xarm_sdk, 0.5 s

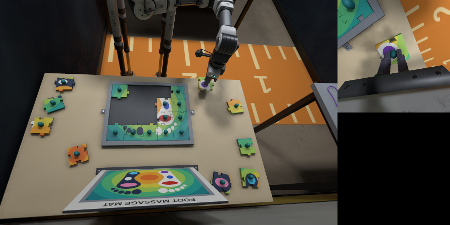R 521 314 70, 1 -1 -100, -96 29 -1, 17. Base. Camera 999 30 711, -43 13 -89, 5 99 12
arm.set_servo_cartesian([521.1, 313.6, 69.9, -179.6, -0.2, -106.7])
arm.set_gripper_position(129)
base.move(0.0, 0.0, 0.0)

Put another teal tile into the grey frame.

arm.set_servo_cartesian([541.1, 189.0, 85.5, -179.8, -0.4, -103.6])
arm.set_gripper_position(0)
